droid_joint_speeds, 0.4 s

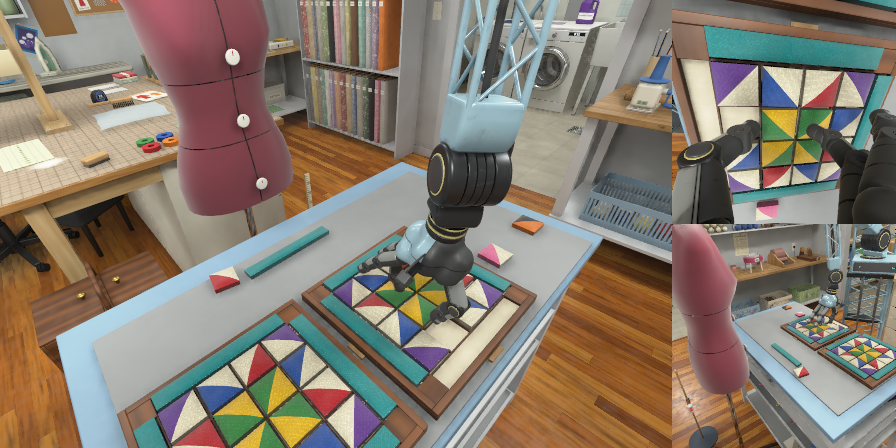R joints 37 45 12 136 44 -15 -39, 477 -213 74, 14 -11 -98, 82 -54 17, 63, tips 0 -45 176, 30 114 165, 0 42 178, -30 114 166. Torso joints 663. Base. Camera 499 240 563, 22 -78 -58, -97 -24 -5

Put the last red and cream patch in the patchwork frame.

[-0.52, -0.03, -0.49, -0.34, 0.03, 0.57, -0.30, 0.58, 0.000, 0.000, 0.000, 0.000, 0.013, -0.010, 0.000, 0.000, 0.000, 0.000, 0.013, -0.011, 0.000, 0.000, 0.000, 0.000]
